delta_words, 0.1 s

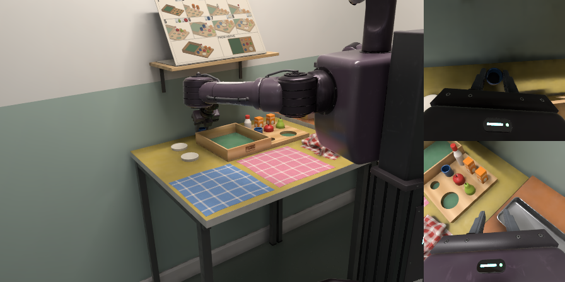R 425 422 1571, -63 76 12, 19 -1 98, 41. L -75 497 1492, -25 75 61, 93 0 38, 37. Base. Camera 539, -2 35 94, 100 6 0

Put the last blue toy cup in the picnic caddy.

R right 0 tipaway 0 L up 15 tipaway 3 tipleft 2 close 4 B500500500
